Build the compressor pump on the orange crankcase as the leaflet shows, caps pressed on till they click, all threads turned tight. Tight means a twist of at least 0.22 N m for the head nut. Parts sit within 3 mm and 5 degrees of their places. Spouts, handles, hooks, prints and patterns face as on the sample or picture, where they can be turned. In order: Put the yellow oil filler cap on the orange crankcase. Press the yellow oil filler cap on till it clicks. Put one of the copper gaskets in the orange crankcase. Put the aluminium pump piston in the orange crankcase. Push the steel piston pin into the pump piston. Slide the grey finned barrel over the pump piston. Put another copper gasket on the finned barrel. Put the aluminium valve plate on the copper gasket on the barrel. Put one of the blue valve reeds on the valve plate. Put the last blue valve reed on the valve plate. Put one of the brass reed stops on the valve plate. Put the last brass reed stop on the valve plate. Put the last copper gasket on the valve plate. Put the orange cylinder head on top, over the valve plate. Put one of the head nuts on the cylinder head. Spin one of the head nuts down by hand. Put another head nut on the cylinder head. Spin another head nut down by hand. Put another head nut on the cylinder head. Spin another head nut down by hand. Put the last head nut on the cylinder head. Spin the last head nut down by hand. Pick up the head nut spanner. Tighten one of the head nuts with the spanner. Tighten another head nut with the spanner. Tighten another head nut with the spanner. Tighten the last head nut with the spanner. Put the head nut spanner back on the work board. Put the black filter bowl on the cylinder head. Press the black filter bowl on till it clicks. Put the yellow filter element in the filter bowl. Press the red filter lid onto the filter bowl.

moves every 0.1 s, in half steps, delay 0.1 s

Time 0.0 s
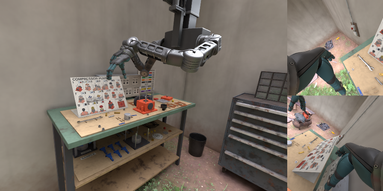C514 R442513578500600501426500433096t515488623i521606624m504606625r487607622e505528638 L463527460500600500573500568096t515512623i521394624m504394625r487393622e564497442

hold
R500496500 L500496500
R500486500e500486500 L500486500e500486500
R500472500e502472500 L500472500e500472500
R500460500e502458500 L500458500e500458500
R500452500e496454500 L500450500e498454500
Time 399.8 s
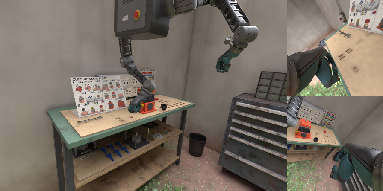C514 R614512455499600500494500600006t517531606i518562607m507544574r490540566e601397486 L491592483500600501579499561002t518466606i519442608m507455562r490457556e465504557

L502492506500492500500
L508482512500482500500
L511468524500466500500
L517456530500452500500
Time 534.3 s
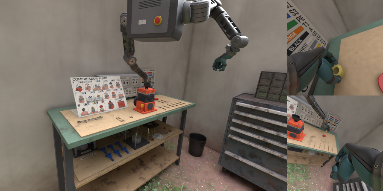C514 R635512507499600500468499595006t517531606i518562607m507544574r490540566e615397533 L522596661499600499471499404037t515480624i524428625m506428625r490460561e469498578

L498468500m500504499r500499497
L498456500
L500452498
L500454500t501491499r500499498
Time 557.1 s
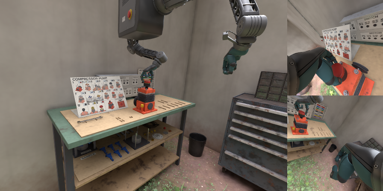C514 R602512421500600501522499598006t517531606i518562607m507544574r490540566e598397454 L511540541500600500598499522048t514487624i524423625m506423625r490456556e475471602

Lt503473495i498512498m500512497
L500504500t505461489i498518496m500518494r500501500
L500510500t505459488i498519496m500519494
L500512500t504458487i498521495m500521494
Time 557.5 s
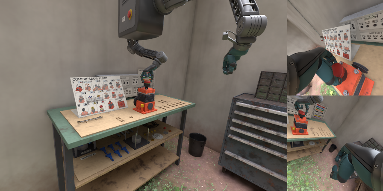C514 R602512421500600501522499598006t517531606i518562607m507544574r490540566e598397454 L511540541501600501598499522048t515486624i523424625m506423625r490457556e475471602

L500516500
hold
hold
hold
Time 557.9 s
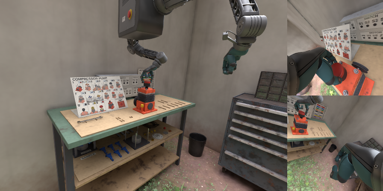C514 R602512421500600501522499598006t517531606i518562607m507544574r490540566e598397454 L511541541500600500598499522047t515486624i523424625m507423625r490457556e475472602

L500508500
L500502500
L500498502
L500494502
hold
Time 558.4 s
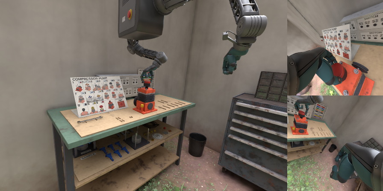C514 R602512421500600501522499598006t517531606i518562607m507544574r490540566e598398454 L511541541501600500598499522047t515486625i523424625m507423625r490457556e475471602

hold
L500496500
hold
Lt502468492i499516497m499516495
Lt501489499i500505500m500506499
Lt500501500i500499500m500499500
Lt500503500i499497500m500497500
Lt500504500i499495500m500495500
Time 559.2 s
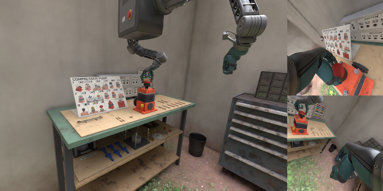C514 R602512421500600501522499598006t517531606i518562607m507544574r490540566e598397454 L511540541501600500598499522052t515488625i523421625m507421626r490457556e475471602

Lt500506499i500492499m500493499r500502504
Lt500503500i501495500m500497500r500501505
Lt500500499i501499500r500500506
L500498500t500498500m500501500r500501506
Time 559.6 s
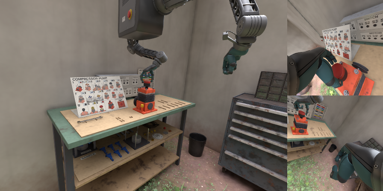C514 R602512421500600501522499598006t517531606i518562607m507544574r490540566e598397454 L511540541501600501598499522062t515492624i524415625m507416626r490459561e475471602

L500490500t500498500
L500480500r500501503
L500466502
L500458500t500499500
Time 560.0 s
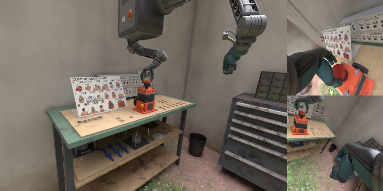C514 R602512421500600501522499598006t517531606i518562607m507544574r490540566e598397454 L511537541501600500598499522059t515490624i524416625m507416625r490460565e475471602

L500462500
L498472498
L500486500
L500494500
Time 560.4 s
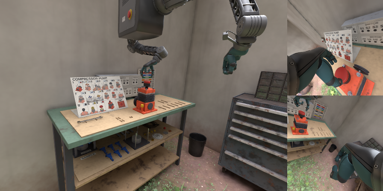C514 R602512421500600501522499598006t517531606i518562607m507544574r490540566e598397454 L511530541501600501598499522058t515490624i524416625m507416625r490460566e474468604

hold
hold
L500492492
L498478482
L495460466
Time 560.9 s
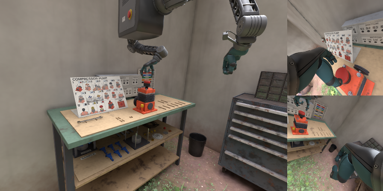C514 R602512421500600501522499598006t517531606i518562607m507544574r490540566e598397454 L511529540500600501597499522058t515490624i524416625m507416625r490460566e475468604

L489446452e534504497
L486440442e552496499
L486442442e562490500
L487454452e552494495
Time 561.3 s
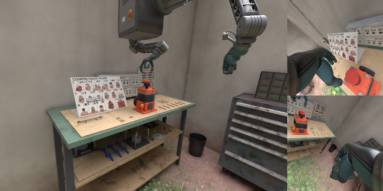C514 R602512421500600501522499598006t517531606i518562607m507544574r490540566e598397454 L509518530501600501597499522058t515490624i524416625m507416625r490460566e484468603

L491470466500500502500
L494486482
hold
hold
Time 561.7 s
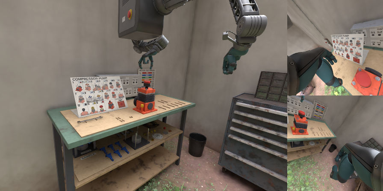C514 R602512421500600501522500598006t517531606i518562607m507544574r490540566e598397454 L507513524500600501597499522058t515490624i524416625m507416625r490460566e489469602

hold
hold
hold
hold
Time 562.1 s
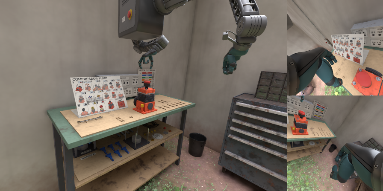C514 R602512421500600501522499598006t517531606i518562607m507544574r490540566e598397454 L507513524500600500597500522058t515490624i524416625m507416625r490460566e489469602

hold
hold
hold
hold
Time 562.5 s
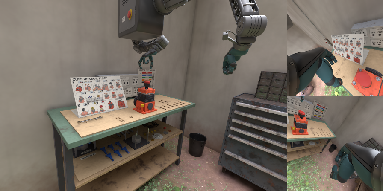C514 R602512421500600501522499598006t517531606i518562607m507544574r490540566e598397454 L507513524500600500597500522058t515490624i524416625m507416625r490460566e489469602

done
